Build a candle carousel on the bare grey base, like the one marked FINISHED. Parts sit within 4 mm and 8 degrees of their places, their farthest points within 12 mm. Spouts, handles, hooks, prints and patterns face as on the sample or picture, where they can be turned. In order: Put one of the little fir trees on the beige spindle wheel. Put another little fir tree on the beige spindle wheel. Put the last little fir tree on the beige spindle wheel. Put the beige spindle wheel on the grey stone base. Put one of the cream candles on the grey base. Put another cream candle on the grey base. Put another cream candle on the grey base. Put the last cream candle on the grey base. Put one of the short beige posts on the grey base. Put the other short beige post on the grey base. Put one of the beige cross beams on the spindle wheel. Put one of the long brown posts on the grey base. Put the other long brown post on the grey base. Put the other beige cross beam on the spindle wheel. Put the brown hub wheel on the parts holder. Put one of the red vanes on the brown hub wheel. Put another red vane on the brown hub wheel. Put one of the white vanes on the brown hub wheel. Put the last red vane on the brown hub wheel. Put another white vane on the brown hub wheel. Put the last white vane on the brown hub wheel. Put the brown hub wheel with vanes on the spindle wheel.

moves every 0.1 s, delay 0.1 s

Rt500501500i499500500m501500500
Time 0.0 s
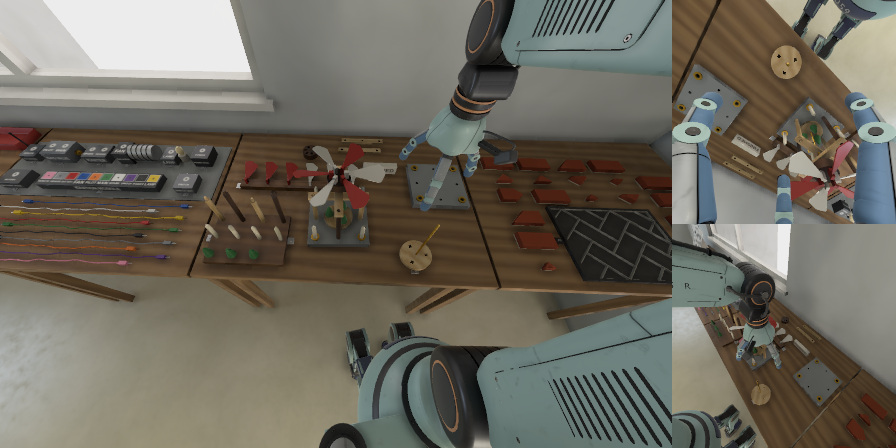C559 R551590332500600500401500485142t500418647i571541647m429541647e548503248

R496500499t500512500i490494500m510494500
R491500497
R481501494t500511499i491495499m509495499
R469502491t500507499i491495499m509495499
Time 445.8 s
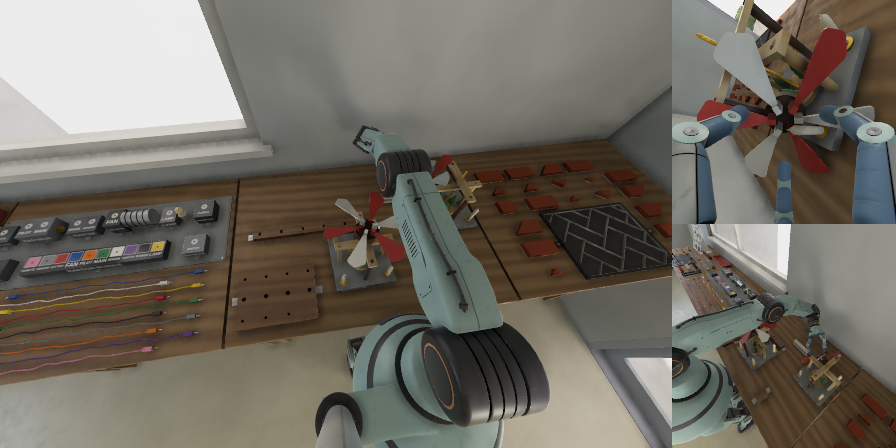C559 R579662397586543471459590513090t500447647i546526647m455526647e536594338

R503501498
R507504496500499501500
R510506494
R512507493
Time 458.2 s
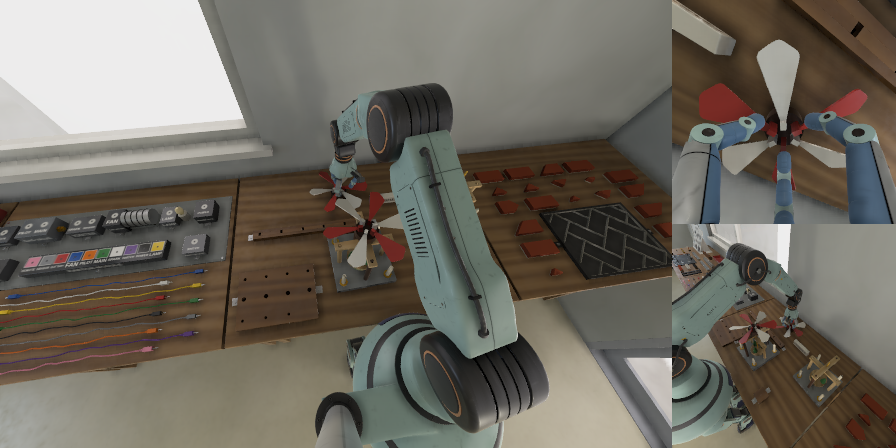C559 R505671392500600501402500482051t500468646i529517646m470517646e526554326

Rt500505500i496498500m504498500
Rt500505500i496498500m504498500
Rt500505500i496498500m504498500
Rt500505500i496498500m504498500
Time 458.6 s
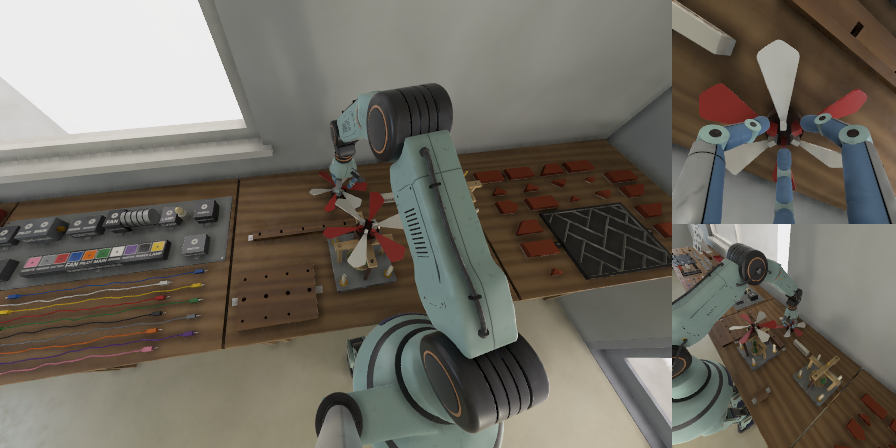C559 R505671392500600501402500482040t500474646i525515646m475515646e526554326

Rt500505500i496498500m504497500
Rt500505500i496498500m504497500
Rt500505500i496497500m504497500
Rt500505500m504498500
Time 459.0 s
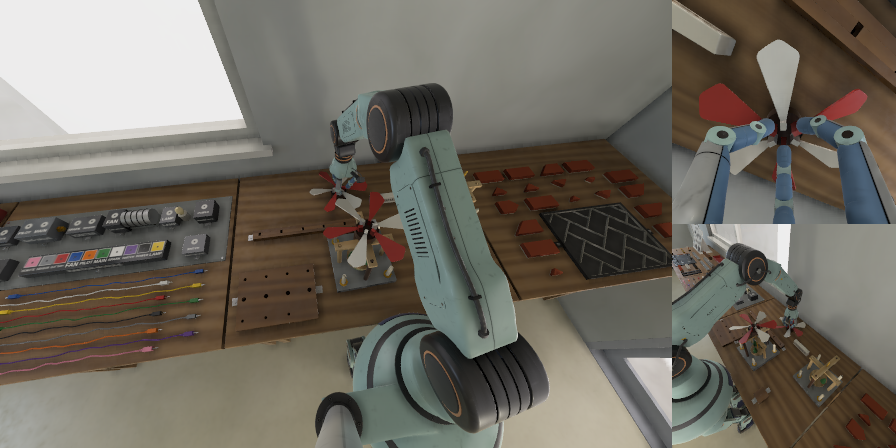C559 R505671392500600501402500482029t500480646i520512646m479512646e526554326

Rt500505500i496497500m504498500
Rt500505500i496498500m504498500
Rt500505500i496498500m504498500
Rt500505500i496498500m504498500
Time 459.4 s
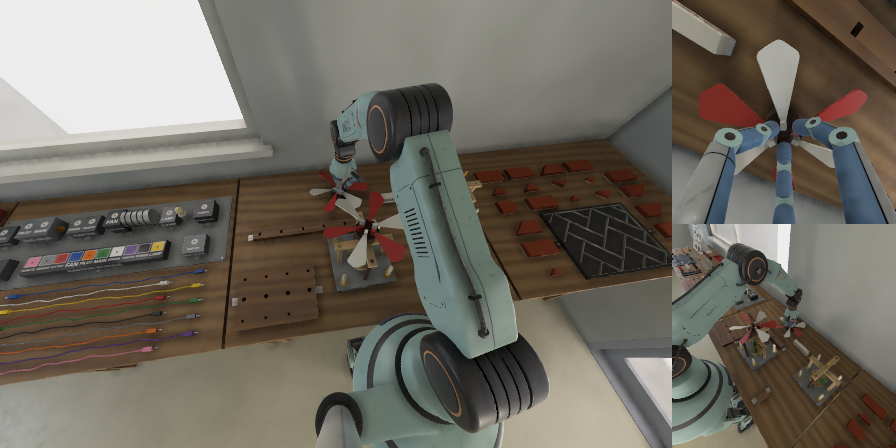C559 R505671392500600501402500482018t500487647i516510646m484510647e526554326

Rt500505500i496498500m504498500
Rt500505500i496498500m504497500
Rt500505500i496497500m504497500
Rt500505500i496497500m504497500
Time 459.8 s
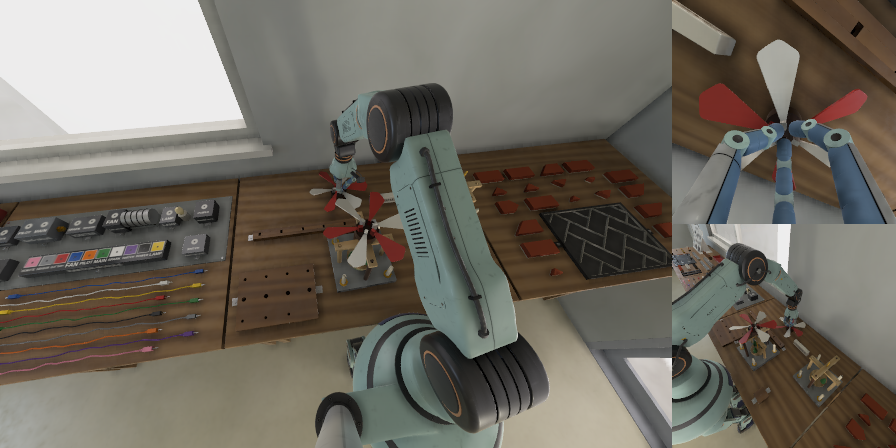C559 R505671392500600501402500482007t500493647i512507647m488507647e526554326

Ri496497500m505498500
Ri496498500m505498500
Ri495497500m505497500
Ri495497499m506496499
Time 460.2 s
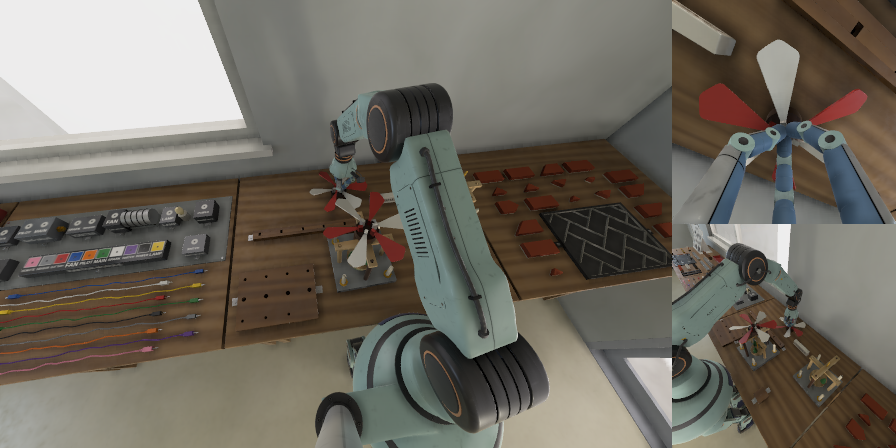C559 R505671392500600501402500482001t500495647i509505647m491505648e526554326

Rt500503499i497498498m503498498
Rt500505497i494497496m506496496
Rm506496496
R500501500
R500505500
R500508500
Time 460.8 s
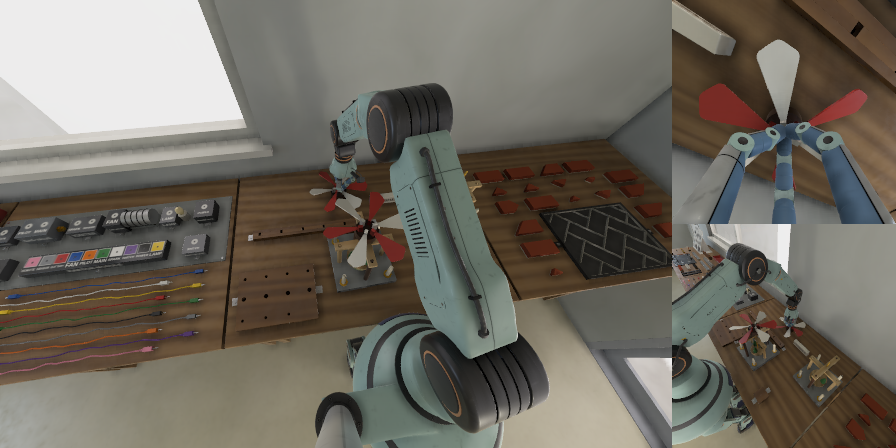C559 R505672392500600501402500482000t500495647i507505647m493505647e526554326

R500509500
R500509500t500504498m506497497
R500510500
R500513499t500505498m504497498
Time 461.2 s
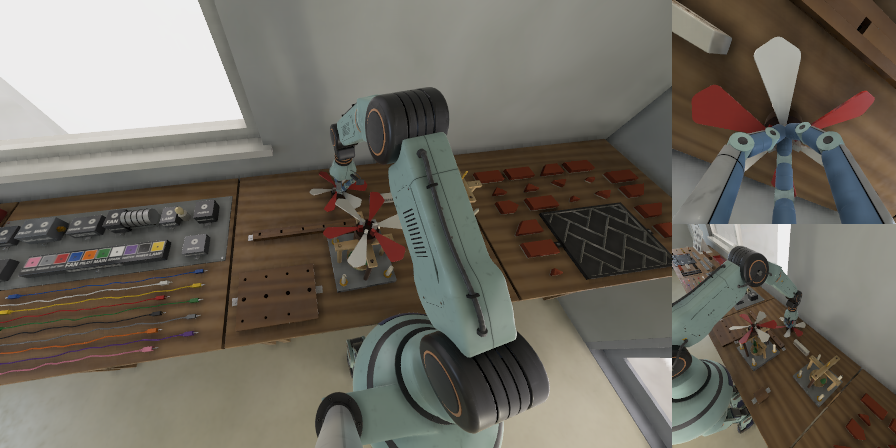C559 R505675393500600501402500482000t500494647i507505647m494505646e525557327

R500512498499503500500t500509496i491495495m508495496
R500512498498506500500t500510495i490494494m509494495
Rt500511495i488493493m510493495
R500511498t500512494m511492494
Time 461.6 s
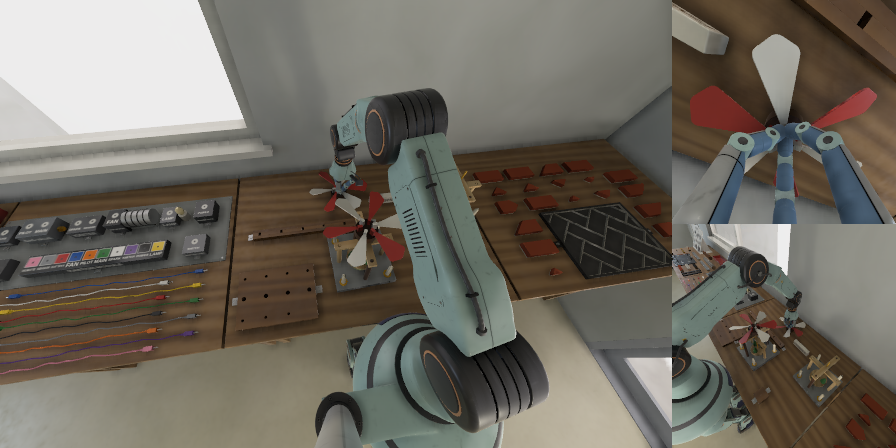C559 R505675393499600501401500486000t500495647i507504647m495505645e525557327

R500507498499501499500i486492492m512491494
R500502498t500513494i485491491m513491493
R499496498499500500500t500514493i485491490m514490491
R500491499t500514492i484490489m515490490
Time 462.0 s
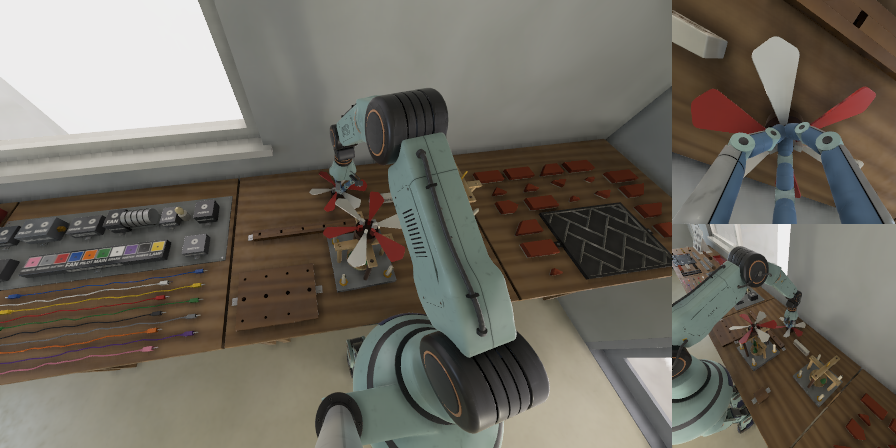C559 R505674392500600501401500488000t500495647i507504647m495505646e525556326

R500491500t500514491i483490488m516489488
Rt500515490i482489487m517488487
Ri481488486m518487486
Rt500516490
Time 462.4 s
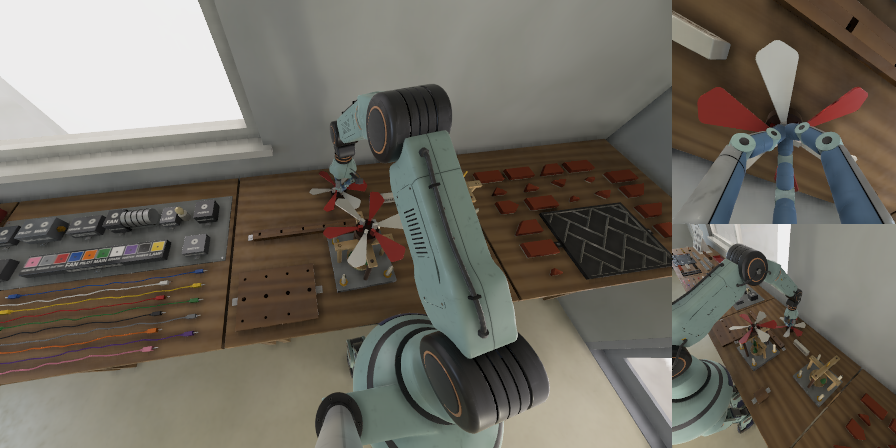C559 R505672392500600500401500487000t500496647i507504647m495505646e525555326

R500501502500499500500
R502501511500496500500m518488487
R503501517500494500500
R502504512t500509495i489494493m510493494
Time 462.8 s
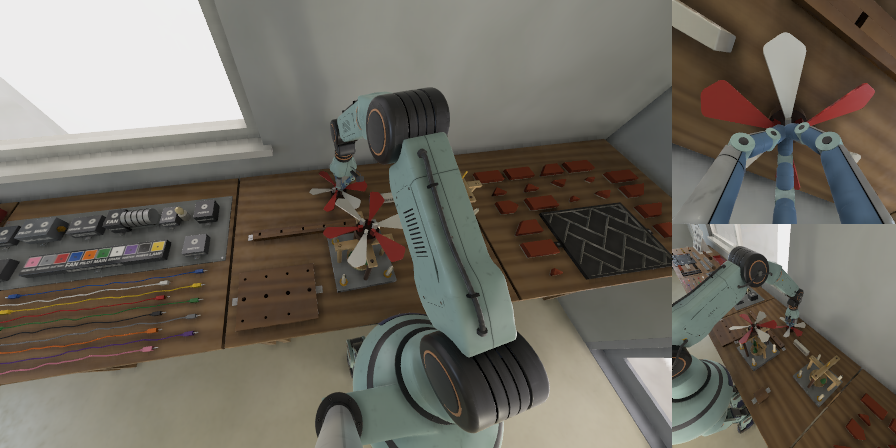C559 R506672396500600500402500482000t500496647i507504647m495505646e526558327

R501506505t500503498i496498498m503497498
R501508500t500502498m503498498
R500509500m503498498
R500510500i496498497
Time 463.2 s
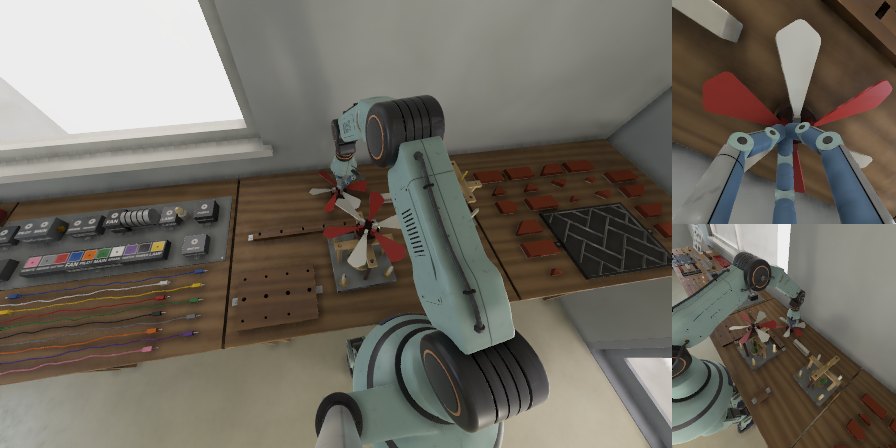C559 R506675397500600501402500482000t500494646i507505647m494505646e526560329

R499512500500499500500t500508495i489494492m510494493
R499512500499496500500t500513492i482490487m517490488
R498512500499493500500t500515492i481489487m518488487
hold
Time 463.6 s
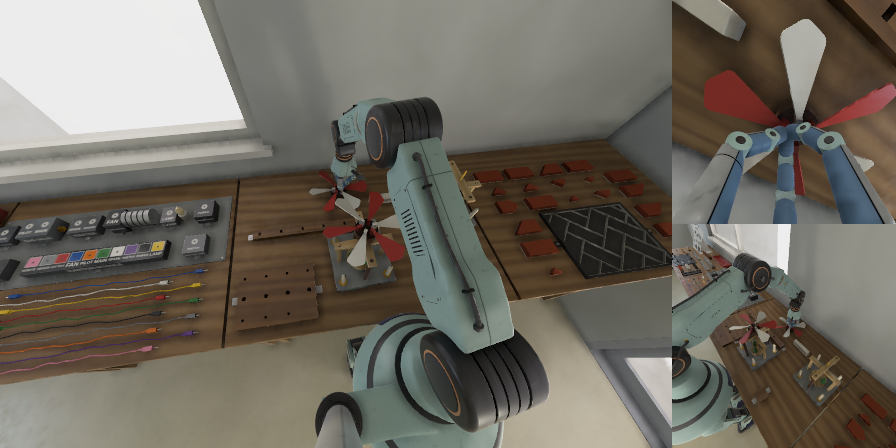C559 R506675398500600500403500476000t500497644i507505646m495506646e526561330

R499510499
R499506499t500514493
R499501499t500513493i482488487m518486487
R500495499
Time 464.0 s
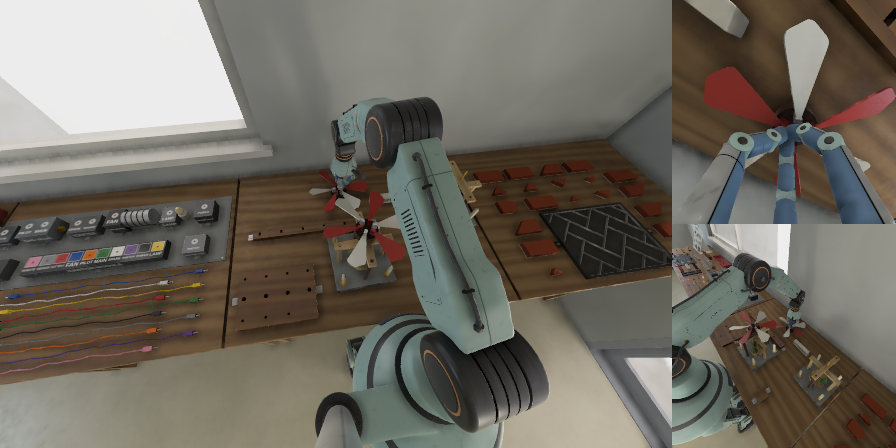C559 R506675397500600500403500475000t500497645i507506646m495507646e526561329

R500490499i481487487
R500491500
hold
Rt500515492
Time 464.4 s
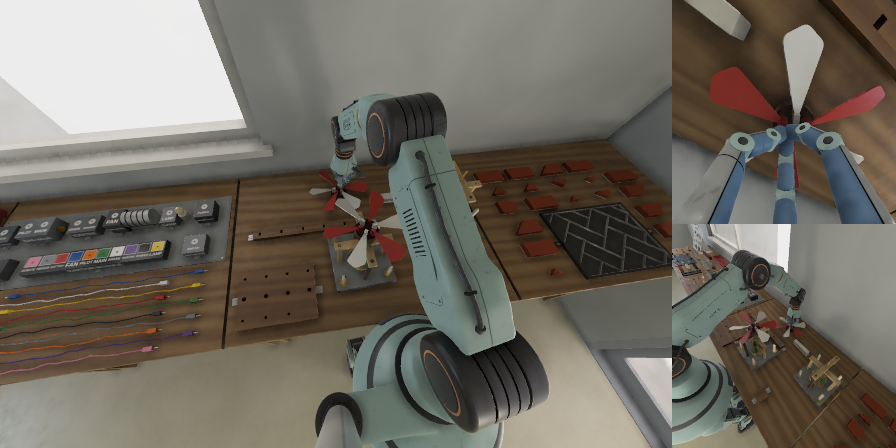C559 R506672397500600500403500475000t500496646i507505646m495506646e526559328

hold
R498500498
R488501489500504500500t500511493i485491490m514489490
R480501483500507500500t500504497i493496496m506494496
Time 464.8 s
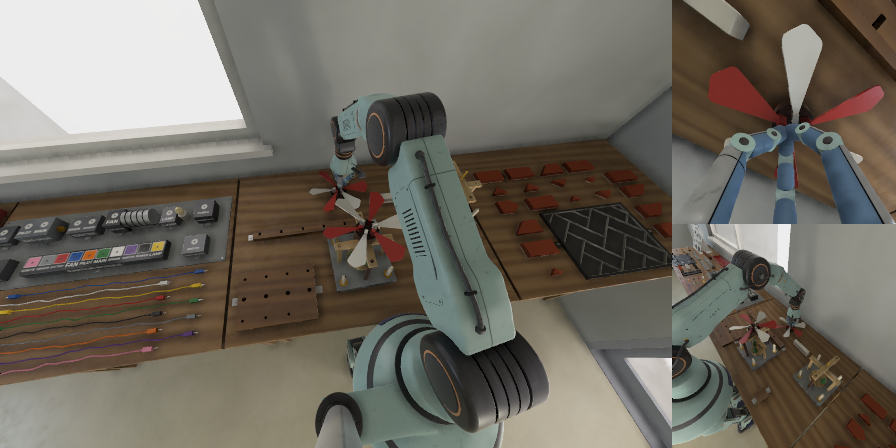C559 R503672395500600500403500477000t500496646i507505647m495506646e525558327

R485503487t500502499i496497498m503496498
R495505495i496498498
R500508500m503497498
R500509501t500503498
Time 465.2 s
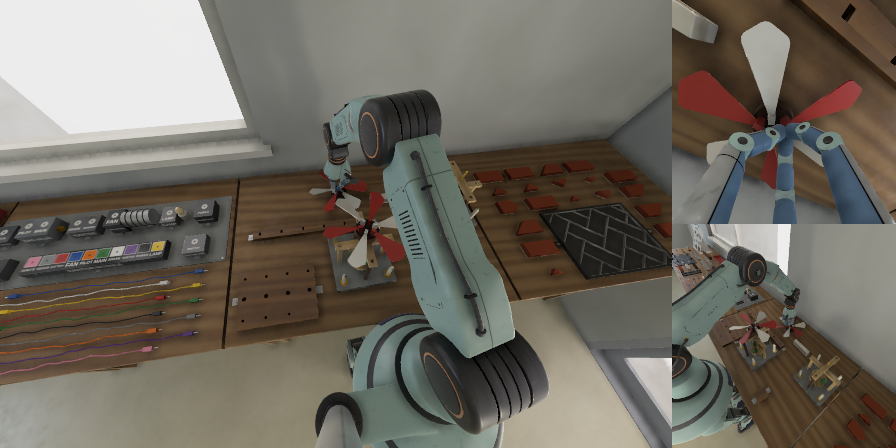C559 R500674392500600500402500481000t500495647i507505647m494506647e523558326

R500510500
R500512500i496498498
R501512500500499500500t500503498i497499499
R501510501500498500500t500509495i490495495m511493493
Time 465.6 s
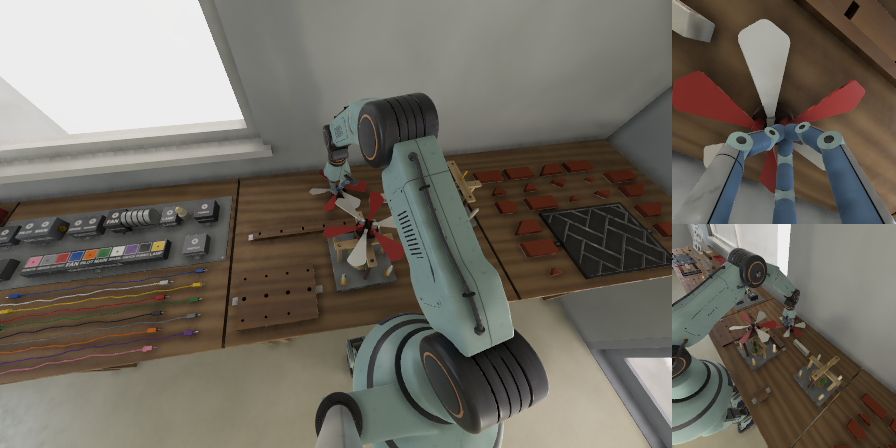C559 R500675393500600500402500481000t500494646i507504645m493505647e522558327

R501506501500498500500t500515491i483491490m518489487
R501501501t500517491i482490489m519488486
R500495500
R500490500
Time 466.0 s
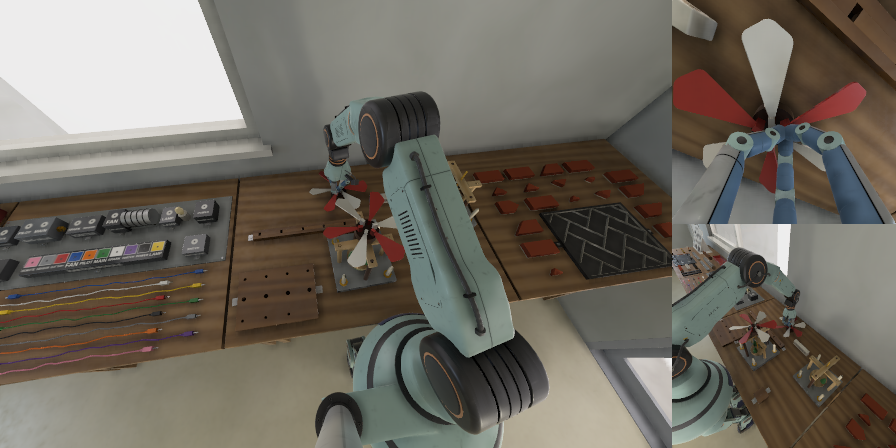C559 R500675392500600500402500479000t500496646i506504645m495505646e523558326

R500491500t500513493i485490490m516489489
Rt500514492i482489489m518487488
R500500500t500515491i482488488m518487487
hold
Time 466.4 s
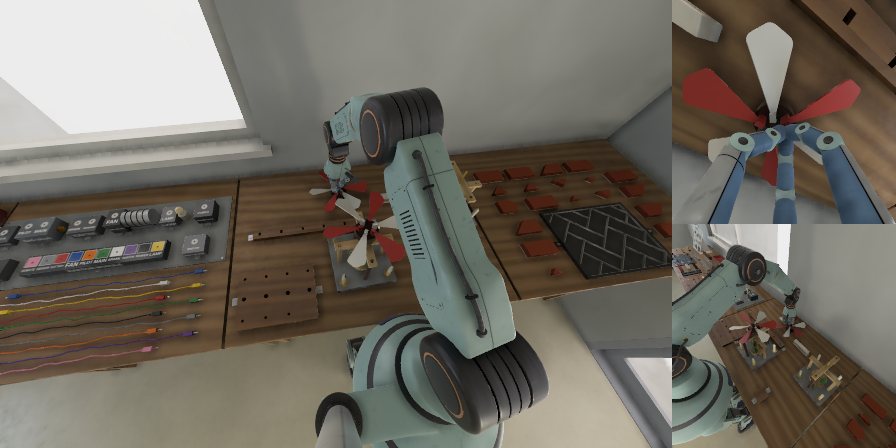C559 R500672392500600500402500479000t500496646i506504646m495505647e523556325

R500499500t500515491
R500495499t500504495i492495493m508493492
R502492500t500486499i509505499m491503498
R507491500500503500500t500475501i519511501m480510500
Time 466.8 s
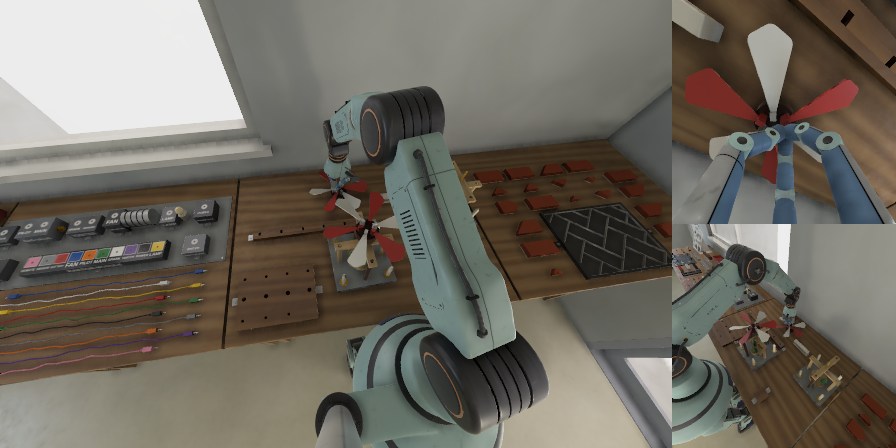C559 R500671392500600500402500479000t500494646i506504645m494505646e523555325

R515492500500508500500t500478501i519512502m480511501
R525492499500517500500t500486501
R533492499500524500500t500495500
R535492499500529500500i502501500m498501500
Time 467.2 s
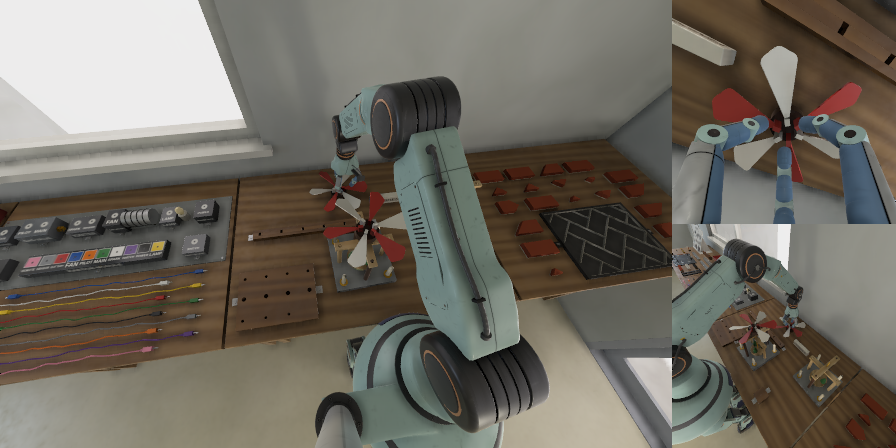C559 R510666392500600501400500502043t500470647i525515647m475515646e529550324

R534493499499532500500
R531494499499534500500
R529495500500534500500
R527494499500533500500
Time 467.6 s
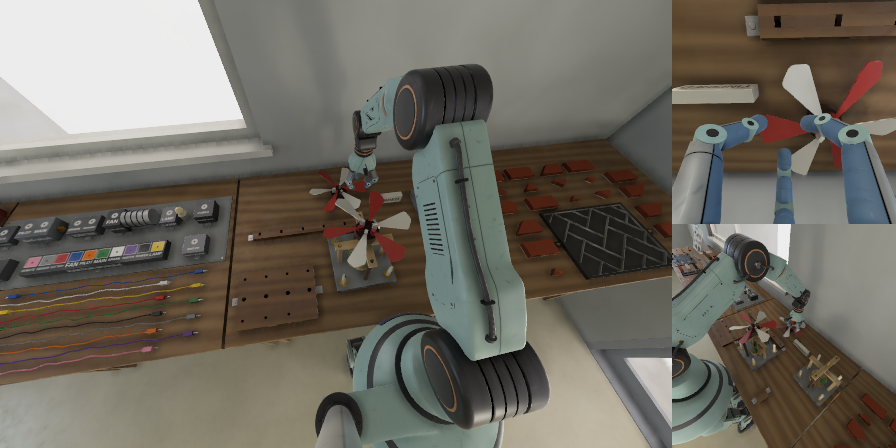C559 R522664391500600500410500544044t500470647i526515647m474515646e534547323

R525495499500533500500
R525495499500534500500
R524495499499534500500
R524495499499533500500
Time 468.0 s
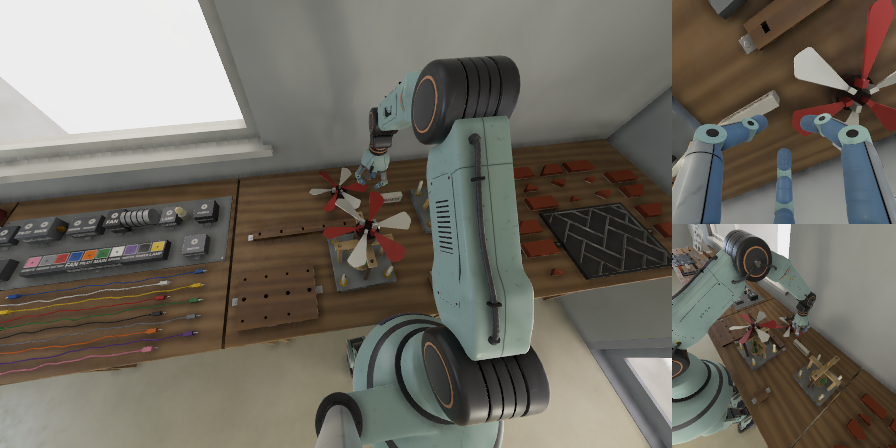C559 R535661391500600500448500586044t500470647i526515647m474515646e542543322

R524497499500533500500
R524497500500534500500
R524498501500534500500
R524498502500533500500
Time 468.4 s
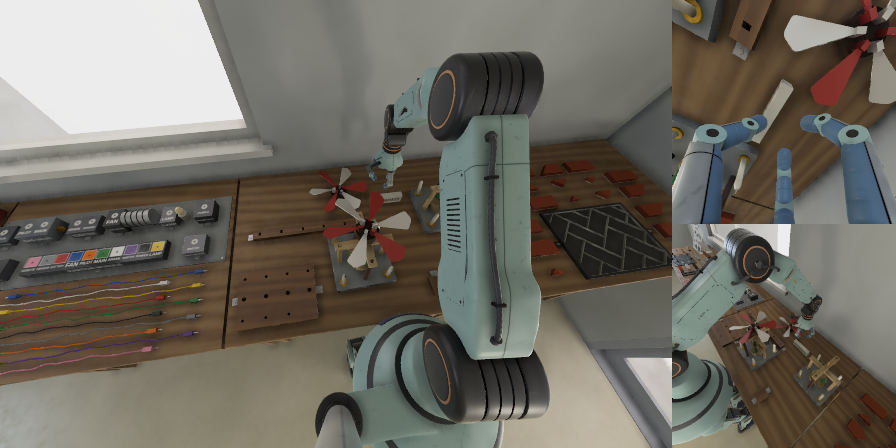C559 R545660391500600500496500600044t500470647i526515647m474515646e547542322

R525498503500533500500
R525498504500533500500
R526499504500534500500
R527499504500534500500
